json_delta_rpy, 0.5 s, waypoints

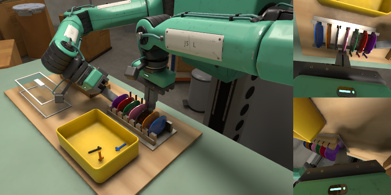R 488 6 891, -57 48 -67, -8 -84 -53, 0. L 435 92 910, 2 -6 -100, 18 -98 6, 3. Camera 732 489 1267, -48 -68 -56, -82 58 0

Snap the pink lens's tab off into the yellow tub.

{"right": {"position": {"x": 0.3, "y": -3.4, "z": -16.4}, "rotation": {"roll": -2.3, "pitch": -0.8, "yaw": 0.0}}, "left": {"position": {"x": -5.0, "y": 19.1, "z": -0.9}, "rotation": {"roll": 0.9, "pitch": 0.8, "yaw": 0.2}, "grip": 0.00}}
